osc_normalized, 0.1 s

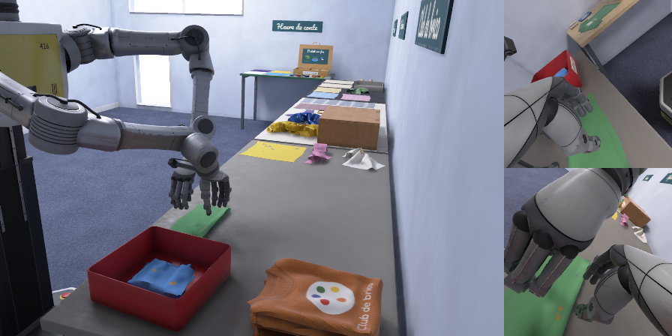R 647 94 72, 0 1 -100, 1 100 1, 46, tips 14 20 134, 25 82 135, 6 82 135, -12 82 131. L 548 95 73, 0 -1 -100, 1 100 -1, 45, tips 14 -20 134, 24 -81 135, 6 -82 135, -12 -82 131. Base. Camera 1108 -932 586, -30 90 -33, 95 32 3

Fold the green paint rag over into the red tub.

[-0.007, 0.002, -0.060, 0.000, 0.000, 0.000, 0.12, 0.000, 0.000, 0.000, 0.000, 0.000, 0.000, 0.000, 0.000, 0.000, 0.000, 0.000, 0.000, 0.013, 0.002, -0.058, 0.000, 0.000, 0.000, 0.13, 0.000, 0.000, 0.000, 0.000, 0.000, 0.000, 0.000, 0.000, 0.000, 0.000, 0.000, 0.000, 0.000, 0.000, 0.000]
